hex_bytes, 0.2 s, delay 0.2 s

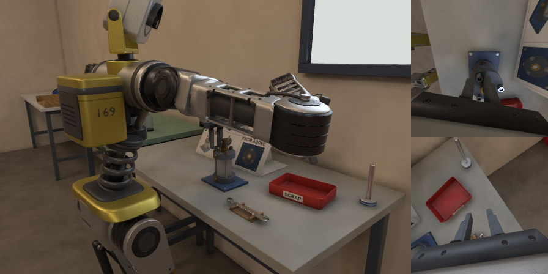R 276 274 777, 39 91 11, 28 0 -96, 32. L 32 328 1079, 0 100 0, 91 0 42, 20. Base. Camera 473, 0 26 96, 100 2 0

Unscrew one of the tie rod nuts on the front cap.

800800800800800800B478008007CD7FF800962D0F800800800
